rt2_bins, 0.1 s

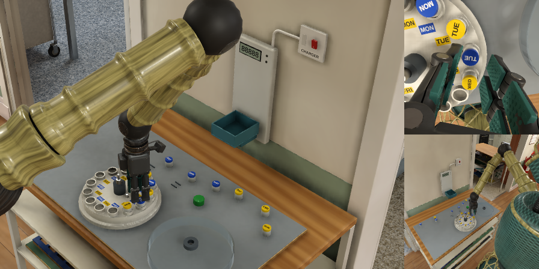R 558 -156 115, 0 0 -100, -59 -81 0, 34. Base. Camera -396 -1066 1243, 66 48 -58, 60 -80 2

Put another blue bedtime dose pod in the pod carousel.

0 146 120 127 127 128 115 177 128 128 128
